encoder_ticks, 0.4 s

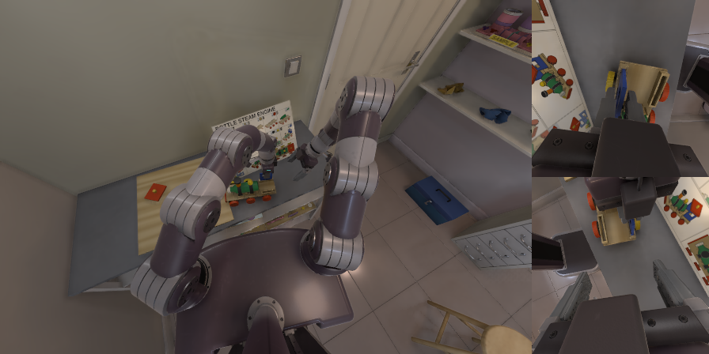R joints 22 49 -9 117 -137 -42 32, 427 -224 169, 2 49 -87, 100 -3 1, 94. L joints -36 57 13 69 -1 41 -54, 465 -106 103, 1 1 -100, -100 1 -1, 18. Torso joints 796. Base. Camera 11 -15 837, 51 -10 -85, -19 -98 0
2293,2610,1946,3375,493,1569,2415,94,1634,2692,2197,2838,2035,2510,1439,18,796,0,0,2048

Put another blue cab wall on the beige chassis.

2293,2611,1946,3374,493,1569,2416,94,1652,2629,2193,2874,2036,2539,1422,18,796,0,0,2048
